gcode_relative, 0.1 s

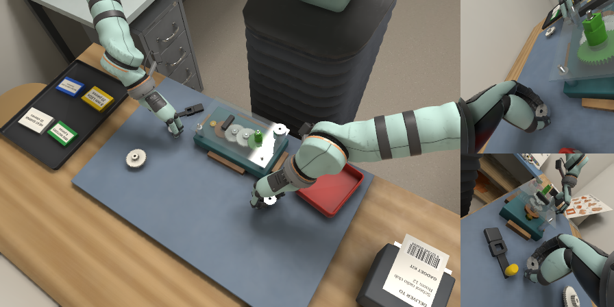R 444 -161 852, 0 0 -100, 26 97 0, 20, tips 13 23 104, 18 57 105, 3 54 105. L 486 141 860, 0 0 -100, -77 64 0, 21, tips 13 -22 104, 18 -56 105, 3 -55 105. Base. Camera 734 285 1558, -37 -34 -86, -55 83 -10

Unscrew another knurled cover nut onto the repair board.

T1 G91 G1 X0.0 Y0.0 Z0.0 A0.0 B0.0 C0.0 S5.8
T2 G91 G1 X0.0 Y-0.1 Z-1.9 A0.0 B0.0 C0.0 S6.3
